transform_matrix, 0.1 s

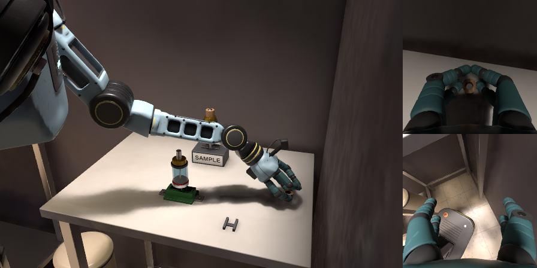R 281 -193 817, 49 38 -78, 46 -88 -14, 112, tips 19 -66 131, 19 66 131, -19 66 131, -19 -66 131. L 632 47 894, 64 -38 -67, -51 -86 0, 0, tips 18 8 128, 19 -6 126, -19 -20 131, -19 18 131. Base. Camera 139 -546 1401, 34 84 -42, 93 -38 -2
right matrix: 0.737 0.461 0.494 0.281 0.290 -0.877 0.384 -0.193 0.610 -0.139 -0.780 0.817; gripper: 0.112; thumb: 0.019 -0.066 0.131; index: 0.019 0.066 0.131; middle: -0.019 0.066 0.131; ring: -0.019 -0.066 0.131
left matrix: 0.576 -0.509 0.639 0.632 -0.342 -0.861 -0.377 0.047 0.742 -0.001 -0.670 0.894; gripper: 0.000; thumb: 0.018 0.008 0.128; index: 0.019 -0.006 0.126; middle: -0.019 -0.020 0.131; ring: -0.019 0.018 0.131
base: 0.000 0.000 0.000

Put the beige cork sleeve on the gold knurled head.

right matrix: 0.737 0.461 0.495 0.281 0.291 -0.877 0.383 -0.193 0.611 -0.139 -0.780 0.817
left matrix: 0.574 -0.516 0.635 0.628 -0.347 -0.856 -0.382 0.049 0.741 -0.001 -0.671 0.908; index: 0.019 -0.004 0.125; middle: -0.019 -0.004 0.125; ring: -0.019 0.002 0.125
